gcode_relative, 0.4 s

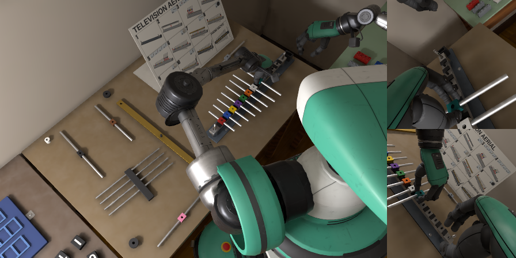R 506 -271 987, 5 7 -100, 62 78 8, 24, tips 15 28 124, 24 67 125, 6 66 125, -10 40 66, -21 39 60. L 523 -117 878, 2 -2 -100, -49 87 -2, 13, tips 15 -33 124, 24 -61 125, 6 -61 125, -10 -43 56, -22 -42 51. Base. Camera -100 360 1835, 46 -16 -87, -33 -95 0

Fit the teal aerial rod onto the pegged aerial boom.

T1 G91 G1 X0.0 Y0.0 Z0.0 A0.0 B0.0 C0.0 S23.4
T2 G91 G1 X0.4 Y-0.2 Z-3.5 A0.4 B-0.6 C0.9 S0.0
